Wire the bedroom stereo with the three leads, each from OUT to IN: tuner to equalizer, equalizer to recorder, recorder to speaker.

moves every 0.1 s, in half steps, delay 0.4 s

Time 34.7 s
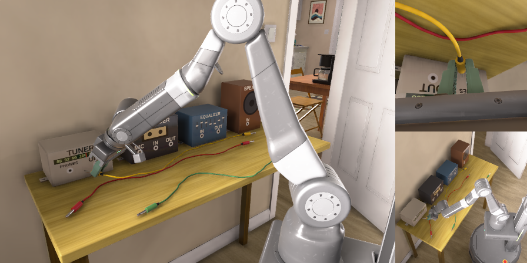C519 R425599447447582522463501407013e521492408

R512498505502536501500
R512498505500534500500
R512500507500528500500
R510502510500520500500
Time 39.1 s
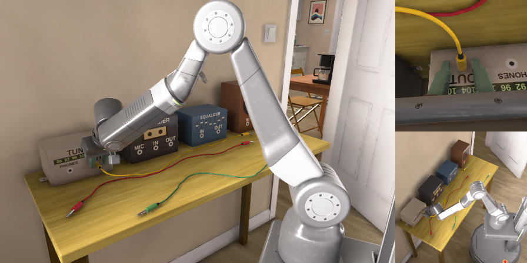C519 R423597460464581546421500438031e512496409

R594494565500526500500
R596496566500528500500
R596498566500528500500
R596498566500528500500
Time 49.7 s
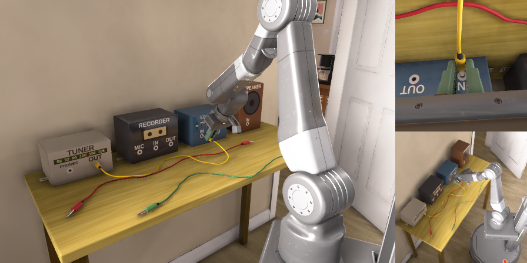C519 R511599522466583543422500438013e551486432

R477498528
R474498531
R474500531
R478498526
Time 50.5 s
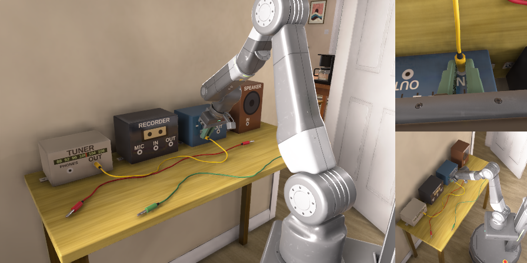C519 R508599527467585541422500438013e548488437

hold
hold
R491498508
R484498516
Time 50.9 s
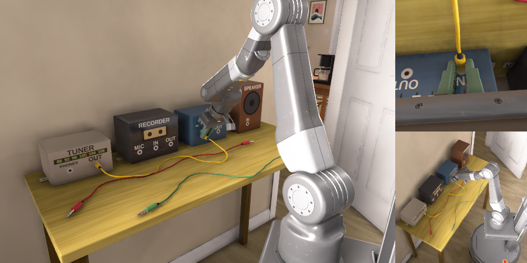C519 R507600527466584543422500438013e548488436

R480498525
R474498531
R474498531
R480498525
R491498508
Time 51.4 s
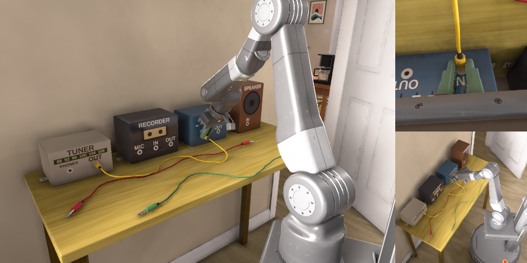C519 R507600527467585542422500438013e548488437

R501498496
R504498493
hold
hold
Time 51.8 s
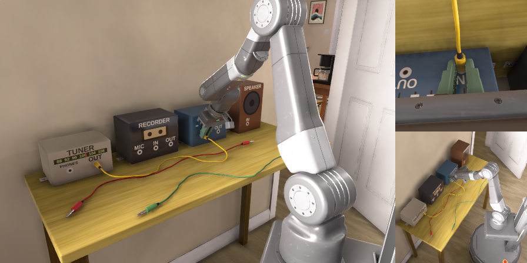C519 R507600528467585541422500438013e547489438

R500498497500498500518
R498498499
hold
hold
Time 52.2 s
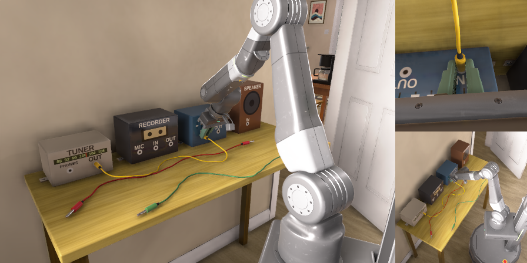C519 R507600528466583543422500438013e548488437

hold
hold
hold
hold
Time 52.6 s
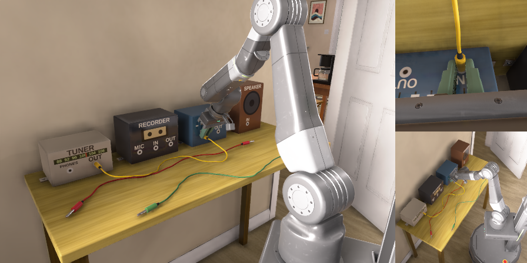C519 R507600528466583543422500438019e548488437

hold
R508482494500502500505
R520468491500506500500
R545462493500516500500
R564466498500526500500
R560478500500532500500
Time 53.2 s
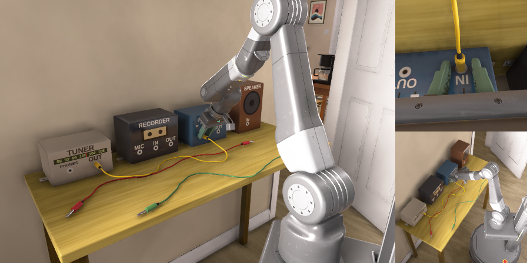C519 R507599528466583543422500437031e548488437

R544488500500534500500
R530494501500536500500
R523498504500536500500
R519500503500536500500
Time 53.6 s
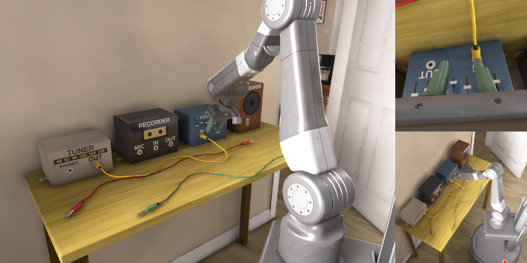C519 R517592527472583547414500449036e553485430

R518500500500536500500
R520498501500536500500
R520498501500536500500
R520498501500536500500
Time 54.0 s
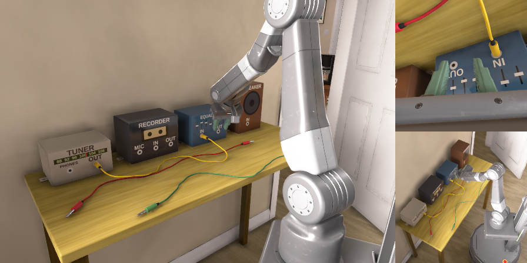C519 R523591528485584553404500473036e554484428

R521498499500536500500
R520498498500536500500
R520500498500536500500
R520500498500536500500
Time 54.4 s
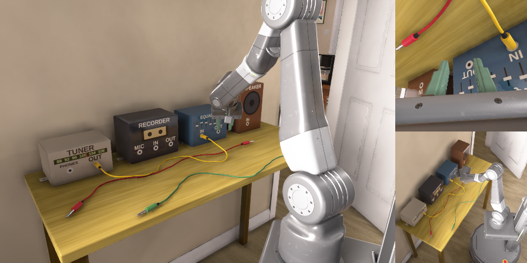C519 R528591528500584554400500500036e553485429

R520500498500536500500
R520498498500534500500
R520498498500534500500
R523502498500536500500
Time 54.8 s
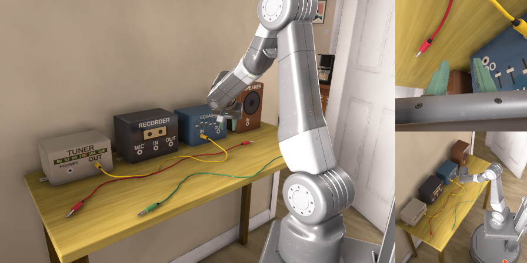C519 R532591528514584552404500527036e551485431

R525506498500536500500
R535514498500534500500
R543522499500532500500
R541524500500526500500
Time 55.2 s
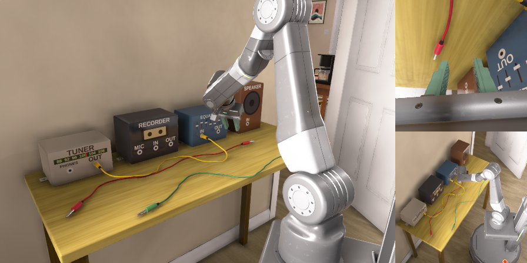C519 R536591528527584547414500551036e549487433

R533522498500518500500
R520514498
R507504498501502498500
hold
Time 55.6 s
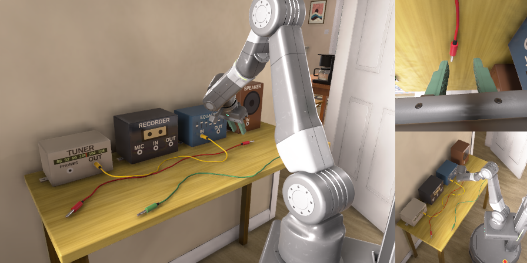C519 R544595528538584538429500571036e547489438

R500498497500500500500
hold
hold
hold
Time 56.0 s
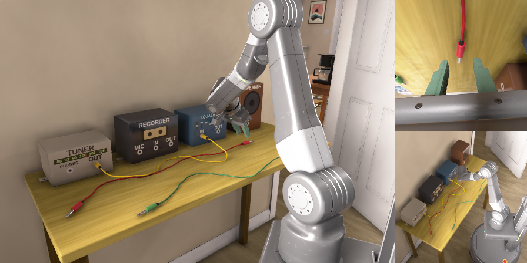C519 R547598528541584536434500575036e547490441

hold
R498496499
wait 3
R506510502
R512524507
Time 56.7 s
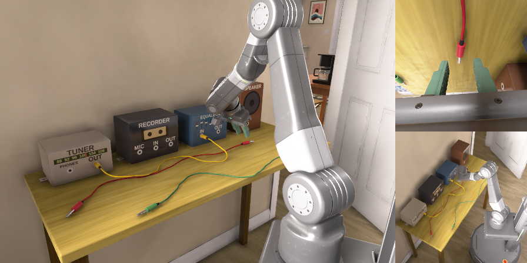C519 R547597528540584536434500575036e547490441

R515536510
R515540510500502500500
R511534509
R506524502
R503510500
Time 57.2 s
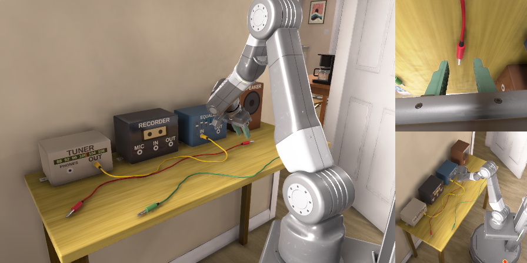C519 R548600529540584536433500575036e547491443

R501502498
hold
R500498497500500500465
hold
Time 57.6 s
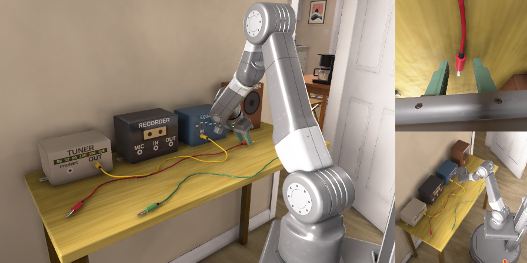C519 R551607531541584536434500575036e546494448

hold
hold
hold
hold
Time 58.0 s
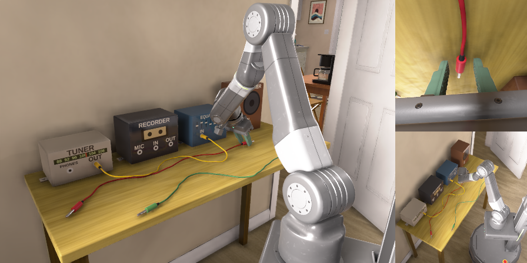C519 R551608531541584536434500575036e545494449

hold
hold
R498478496500496500500
R492458494500492500500
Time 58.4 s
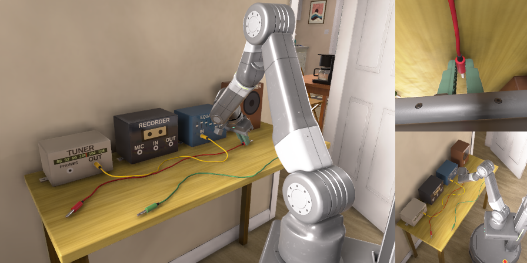C519 R551608531541584536434500575012e545494449

R485456493502480501500
R479468493502470501500
R484482494500464500500
R487492497500462500500
R491496498500462500500
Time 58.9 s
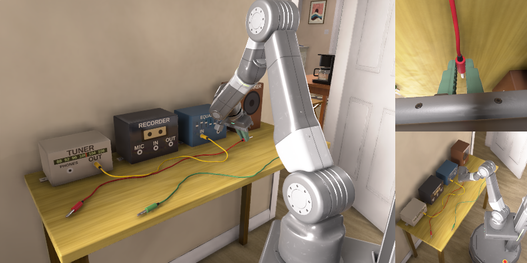C519 R549602531539584538431500572012e547492446

R491498498500462500500
R491498498502462501500
R491498498502462501500
R491498498500462500500
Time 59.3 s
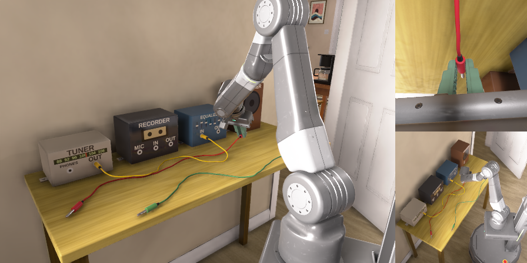C519 R546599530527584547414500551012e550489439

R491498498500462500500
R490498497500462500500
R491498495500462500500
R491500495500462500500
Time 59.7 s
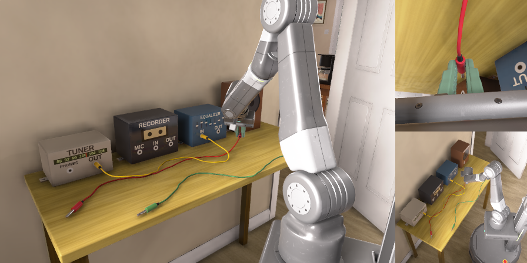C519 R544599530513584553403500524012e553487436

R491498495500462500500
R491498495501462498500
R491498495501462498500
R489500494498462499500
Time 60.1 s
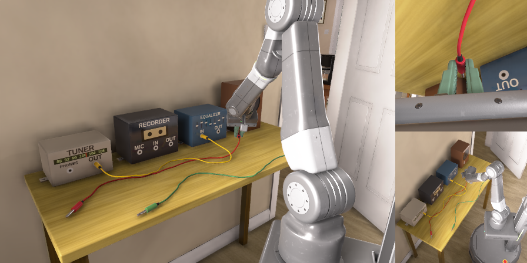C519 R542599530497584554400500496012e556486434

R489500494498460499500
R483500496500460500500
R477498499500462500500
R473498501500470500500
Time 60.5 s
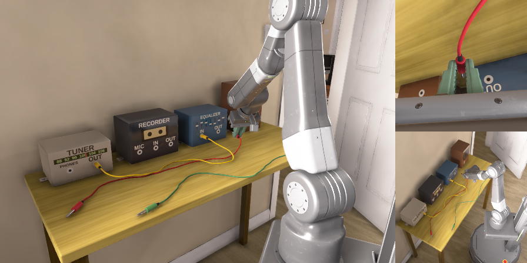C519 R540599529483584552405500468012e557485433

R473500504500480500500
R482500503500490500500
R493498499500496500500
R500498497
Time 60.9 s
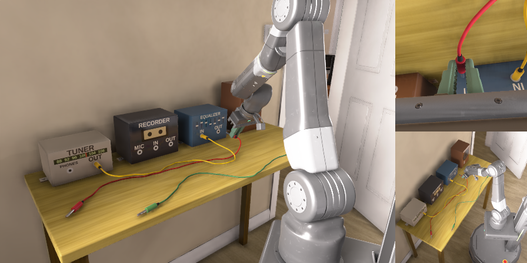C519 R536599529469584545418500443012e559486435

hold
R500500500
R494500508
R487500515
